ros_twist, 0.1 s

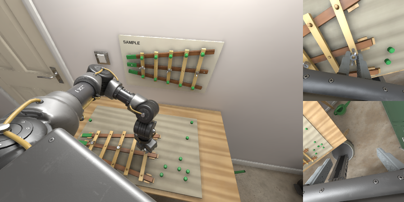R 453 -359 539, 0 0 -100, 0 -100 0, 110. L 362 234 86, 0 0 -100, -17 -99 0, 16. Base. Head 33 47. Camera 118 42 782, 58 37 -73, 54 -84 0

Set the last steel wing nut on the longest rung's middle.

right_twist: {linear: {x: 0.000, y: 0.000, z: 0.000}, angular: {x: 0.00, y: 0.00, z: 0.00}}
right_gripper: {position: 0.110}
left_twist: {linear: {x: 0.000, y: 0.000, z: 0.000}, angular: {x: 0.00, y: 0.00, z: 0.00}}
left_gripper: {position: 0.000}
cmd_vel: {linear: {x: 0.000, y: 0.000}, angular: {z: 0.00}}
head: {pan: 0.00, tilt: 0.00}
